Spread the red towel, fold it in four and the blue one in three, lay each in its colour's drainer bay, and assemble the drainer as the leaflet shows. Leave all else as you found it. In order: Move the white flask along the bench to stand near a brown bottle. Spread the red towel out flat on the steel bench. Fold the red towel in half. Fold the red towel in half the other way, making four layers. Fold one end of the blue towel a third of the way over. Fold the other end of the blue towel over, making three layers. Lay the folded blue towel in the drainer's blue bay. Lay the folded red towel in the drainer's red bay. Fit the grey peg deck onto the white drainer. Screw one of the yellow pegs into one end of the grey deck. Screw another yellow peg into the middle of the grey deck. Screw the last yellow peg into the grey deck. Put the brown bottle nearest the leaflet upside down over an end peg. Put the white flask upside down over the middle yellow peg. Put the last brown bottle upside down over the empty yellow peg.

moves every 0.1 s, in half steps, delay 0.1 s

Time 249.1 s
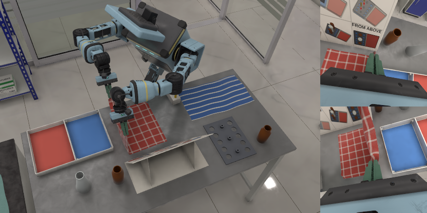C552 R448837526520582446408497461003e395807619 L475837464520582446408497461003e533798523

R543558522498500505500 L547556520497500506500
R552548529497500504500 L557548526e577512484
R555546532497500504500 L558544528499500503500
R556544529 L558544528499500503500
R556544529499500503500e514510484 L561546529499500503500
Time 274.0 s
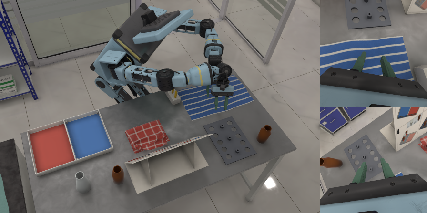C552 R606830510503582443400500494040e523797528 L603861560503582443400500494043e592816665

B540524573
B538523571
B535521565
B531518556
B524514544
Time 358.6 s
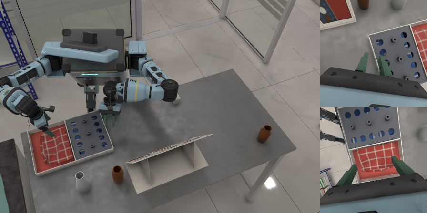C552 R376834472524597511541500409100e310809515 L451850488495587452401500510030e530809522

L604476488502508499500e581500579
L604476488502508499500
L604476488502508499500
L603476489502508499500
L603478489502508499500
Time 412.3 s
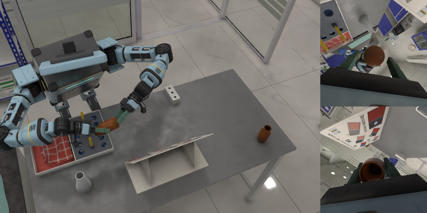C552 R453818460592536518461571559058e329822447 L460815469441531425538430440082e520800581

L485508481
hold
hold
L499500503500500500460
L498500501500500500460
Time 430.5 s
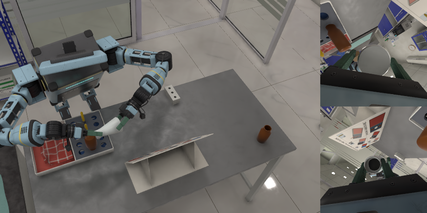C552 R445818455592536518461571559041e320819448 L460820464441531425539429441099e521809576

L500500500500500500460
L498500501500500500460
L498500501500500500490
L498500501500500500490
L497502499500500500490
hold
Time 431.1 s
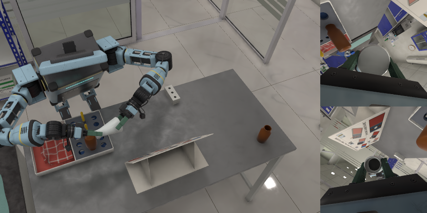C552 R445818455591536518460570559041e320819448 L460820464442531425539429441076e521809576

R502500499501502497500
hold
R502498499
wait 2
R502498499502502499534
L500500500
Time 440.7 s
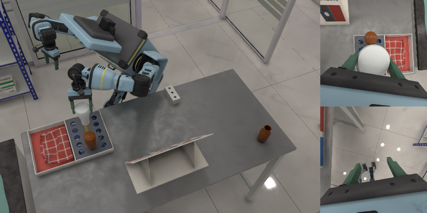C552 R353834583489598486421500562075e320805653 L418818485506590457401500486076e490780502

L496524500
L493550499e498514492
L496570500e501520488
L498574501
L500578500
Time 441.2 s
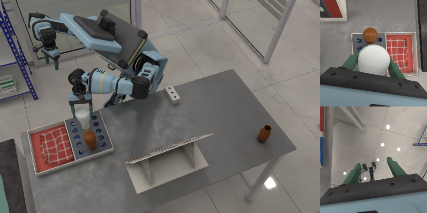C552 R353834583489598486421500562075e320805653 L417829485507590457401500486076e490782500

L500576500
L500560500
L500542500
L500532500e499506498
L500528500e499506498
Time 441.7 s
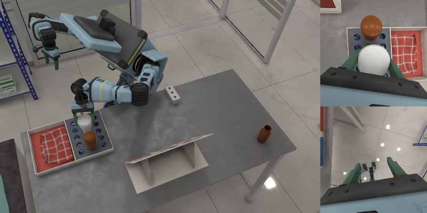C552 R353834583489598486421500562075e320805653 L417845485506590457401500486076e489790496

L500516500
hold
hold
L500506500
L500504500501500502523
L500502500
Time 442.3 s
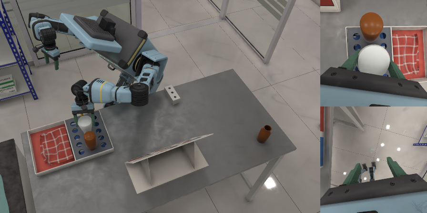C552 R353834583489598486421500562075e320805653 L417847485507590456401500486076e489791496

hold
hold
hold
hold
L498492501
L498464505
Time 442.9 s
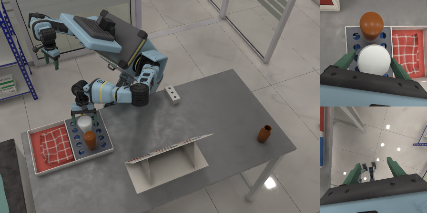C552 R353834583489598486421500562075e320805653 L417847485506590457401500486099e489791496

L501436511
L509424518502506499500
L519430524505516497500e526470511
L533450528510524497500e542478507
L542468532510530497500
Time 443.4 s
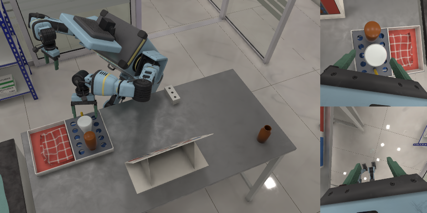C552 R353834583489598486421500562075e320805653 L420831489503591459400501494099e492785499

L545482533512532496500
L545488533512532496500
L545496533512532496500
L545502533512532496500
L545508533512532496500
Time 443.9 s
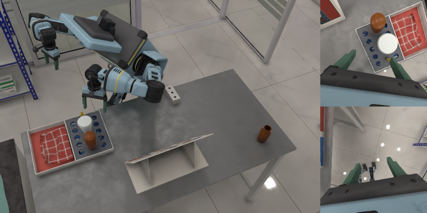C552 R353834583489598486421500562075e320805653 L432827498495595468403503523099e507786498

L545514533512532496500e553516501
L545518533512532496500
L545522533512532496500
L545526533512532498500
L543524529512530496500
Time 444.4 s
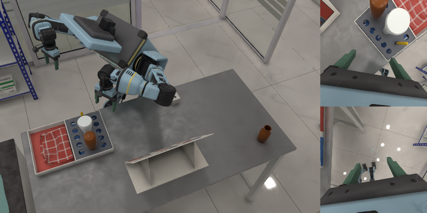C552 R353834583489598486421500562075e320805653 L445832508489598482416501554099e524793498

L528516519507518496500
L509506509504506498500
hold
L499500498500500500500
hold
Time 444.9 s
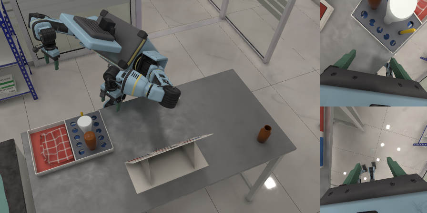C552 R353834583489598486421500562075e320805653 L448834510489599486421500561099e527795498

L500500500 B500500501
B496503507
B490509520
B482516535
B475522548
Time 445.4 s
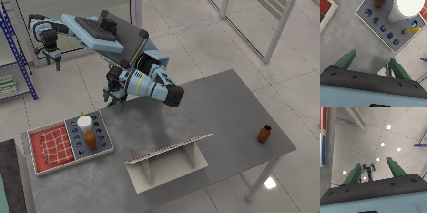C552 R357834580490599486419500559075e321805649 L456834510490599486419500558099e532795500

B470526558
B466529566
B462531572
B461532574
B462532573
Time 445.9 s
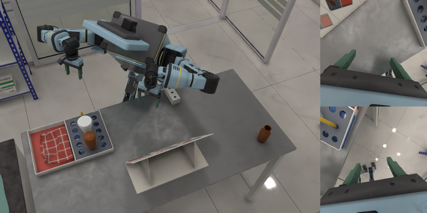C552 R394834562493599484408500538075e341805623 L506834518494599484407500537099e580796524

B464530570
B467527563
B472523553
B479518541
B486512529
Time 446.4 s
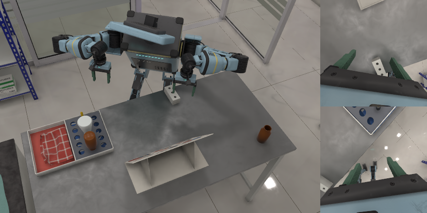C552 R434834555497598483401500516075e368805600 L553834538497598483401500515099e624796563

B494506514
hold
hold
hold
hold
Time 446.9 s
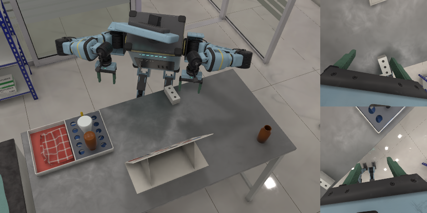C552 R439834554498599483401500512075e375805596 L559834541498598483401500511099e632796572

hold
hold
hold
L541504483497492499500
L581506466492482498500
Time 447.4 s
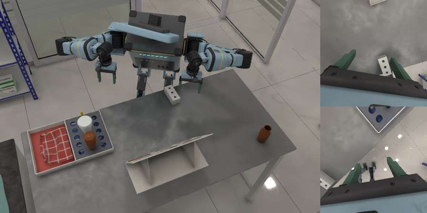C552 R439834554498598483401500512075e375805596 L559834541498598482401500511099e632796572

L601508460490478498500
L599508461492478498500
L597508460491478496500
L597506460489480497500e529526546
L598506459489480497500e526524545
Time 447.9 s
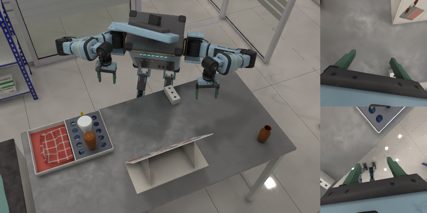C552 R439834554498598483401500512075e375805596 L585836530505597475400502491099e643805584

L598506459491478496500e519520535
L597508462491478496500
L597506460489478497500
L597506460489478497500
L597506460491478496500
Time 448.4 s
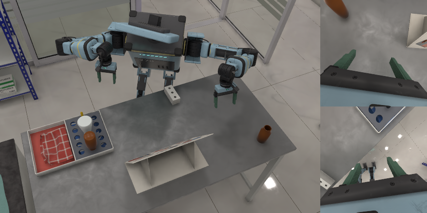C552 R439834554498598483401500512075e375805596 L612838519513594468404503471099e649811594

L599508461491480496500
L597508460489480497500
L597506460489478497500
L597506460489478497500
L597506460489478497500
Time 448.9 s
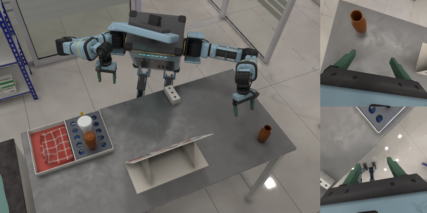C552 R439834554498598483401500512075e375805596 L638840509522591464412503453099e650815597

L597506460489480497500
L597506460489480497500e493492488
L589504464491480496500e493488483
L555500475494488497500
L518500491497496499500
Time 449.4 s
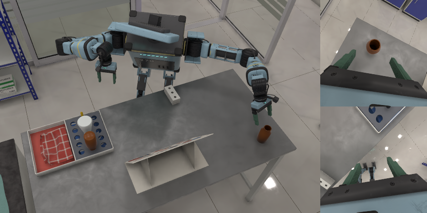C552 R439834554498598483401500512075e375805596 L663842499531587462422501437099e649814595

L501498497
hold
L498504496
L500530491
L504556486500500500483
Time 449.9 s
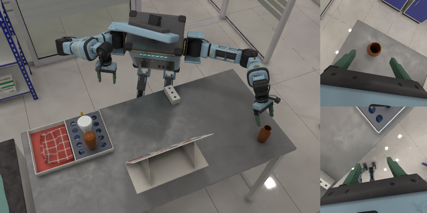C552 R439834554498598483401500512075e375805596 L664843498532587461423500437099e649814594

L509562484
L511554483
L512548480
L515546481
L517544480
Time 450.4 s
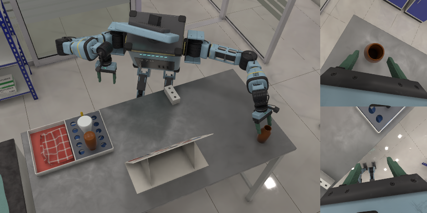C552 R439834554498598483401500512075e375805596 L666858493532587462423500437082e648816592

L515540481
L510524488
L503508496
hold
L500500500500500500460
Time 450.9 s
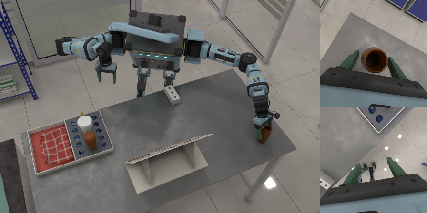C552 R439834554498598483401500512075e375805596 L669865490532587462423500437082e647817588

L500500500500500500460
L500500500500500500460
L500498500500500500460
L500498500500500500490
L500498500500500500490
L500498500500500500490
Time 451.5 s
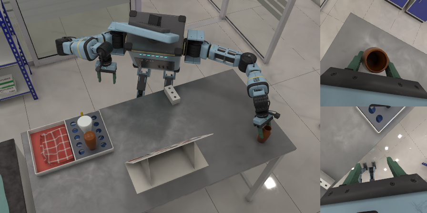C552 R439834554498598483401500512075e375805596 L669864490532587462423500437058e647817588

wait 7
L497500499
hold
hold
hold
R512496489502508487525 L490466503499500503500
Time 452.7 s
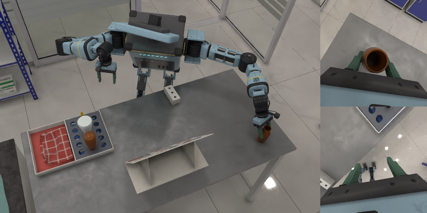C552 R439834554498598483401500512075e375805596 L669864490532587462423500437058e647817588

R525490478505514475500 L473434505499500507500
R528488472505518468500 L438436508501500515500e497480499
R528490472505518468500 L405460509503500523500e498482501
R528490472505518468500 L390472511503500528500e498488496
R531486472504518469500 L387478513505500531500e497492499
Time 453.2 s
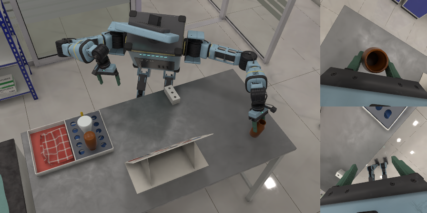C552 R445832548519597486406522526100e375807595 L654852492520590462423491437058e647814589

R530486471504518469500 L387480513503502532500e497492495
R530486471505516468500 L386480511503502530500
R528486472505516468500 L384480512503500530500
R528488472506518469500 L384482512505500531500
R527486470505518470500 L384480512505502531500
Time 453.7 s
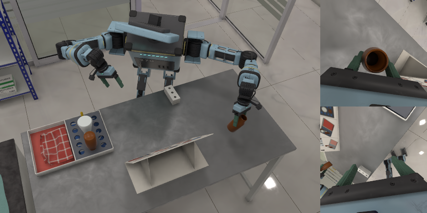C552 R453828540544588485422546542100e375810594 L623846495495593465428472436058e646812587

R529486469504518469500 L384478512503502530500e492492484
R527484470505518468500 L387478513503500530500e493486490
R527484470505518468500 L387476513503500530500e492492484
R527484470505518468500 L387476513503500532500e489498479
R526484468504518469500 L386478511503500532500e487492480
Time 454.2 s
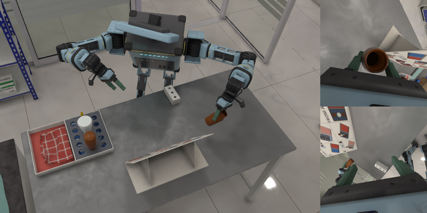C552 R461824532565573480446563556100e375814593 L593840499469589468438455435058e644810583

R524488469506518469500 L386478511503500530500
R525482471504518469500e498512501 L385474514503502530500
R527482470504518469500 L387474513503502530500
R526484468505518468500 L387474513503500530500
R523484467505516468500 L388476512504500529500
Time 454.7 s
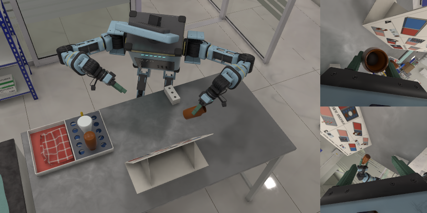C552 R468820523579553471476572566100e375818593 L562834502446579470452442434058e640809577

R522484468504518469500 L388474512503500530500e477494469
R523482467505518470500 L388474512503500530500e474490468
R523484470505516470500 L388472512503500530500
R513492482503510480500 L390474511503502530500
L390474511503502530500
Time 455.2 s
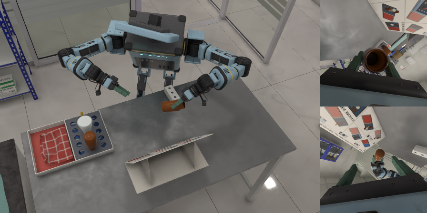C552 R474816515586531460507571570100e376822591 L529826506425560473471433432058e631807566

L389472513503500530500e461498462
L389472513503500530500e457492462
L390472511503500530500e452494460
R500500500 L399474510502500529500e448492462
L438484506500500518500e471494479
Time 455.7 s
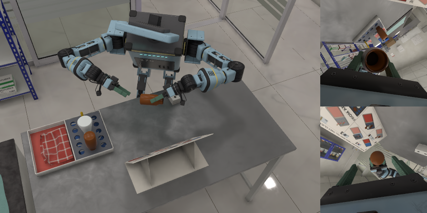C552 R474816515586531459508571570100e376822591 L502820509412540475488430430058e621806557

L479492502499500507500
hold
hold
hold
hold
R530502497
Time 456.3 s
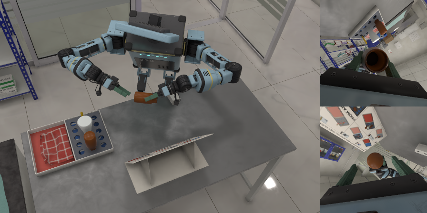C552 R474815515586531459508571570100e376822591 L497818510410535475492429430058e617805555

R560506493500500500482
R569508489
R559508487
R546512485
R535512486
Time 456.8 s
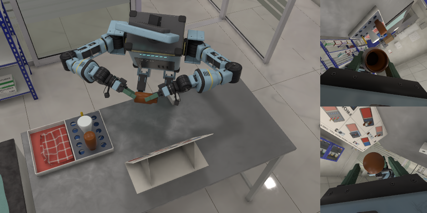C552 R488817512586531460508571570082e384821581 L497818510410536475492429430058e617805555

R521508489
R507502496
hold
R499500503500500500460
R500500500500500500460
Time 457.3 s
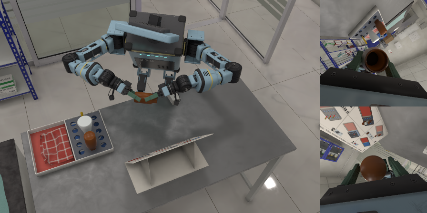C552 R492819511586531459508571570082e385821579 L497818510410536475492429430058e617805555

R502500499500500500460
R502500499500500500460
R501500502500500500490
R500500500500500500490
R500500500500500500490
hold
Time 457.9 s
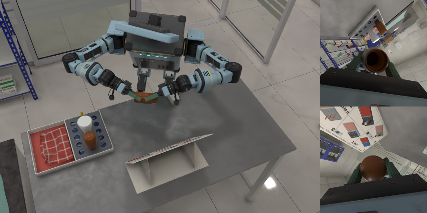C552 R492819511586531459508571570059e385821579 L497818510410536475492429430058e617806555

hold
L500500500
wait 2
L500500500500500500537
hold
L502500499
hold
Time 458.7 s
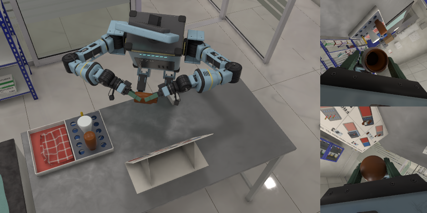C552 R492819511586531459508571570059e385821579 L497818510410536475492429430087e617806555

hold
hold
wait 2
R489498501501500502500e491490509 L524496503
R472500503499500503500 L568490509498502496500
R454500504497496511500 L592492519496508488500
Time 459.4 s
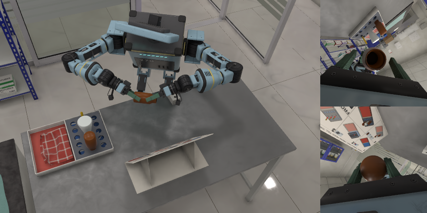C552 R490818511586531459507571570059e385820580 L501817510410536475492429430095e618806555

R442504501494490523500 L582504527493514479500
R436504498491488530500 L559512530489520472500
R437506497490486532500 L543516529488522468500
R440504498491486534500 L536518529488520468500
R442504497491486534500 L536518529489520467500e505482509
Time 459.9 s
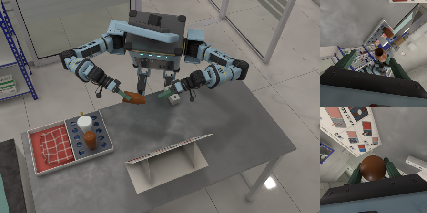C552 R474820511580548465484574565059e381819584 L519819517417553484466428439095e629809564

R442504497489488535500 L538518529489520467500e506480511
R439504496489488535500 L537518528488520468500e501484506
R439502496491488534500 L537518528489522470500e501484506
R439506496491486534500 L536516526490520469500
R439506496491486534500 L538516525489520467500
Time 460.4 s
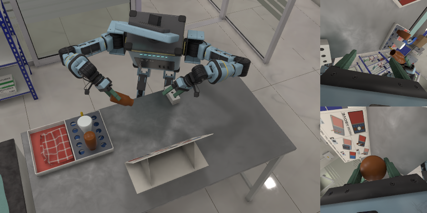C552 R458821510565569468453570554059e381813585 L529824524433573491436436456095e630805566

R438504494490488532500e499474507 L539516527489520467500
R438502494488488533500 L539518527489520470500
R438500494489488535500 L539516527489520470500
R439502496491486534500 L538514525488520468500
R438504494491486534500 L538516525489520467500
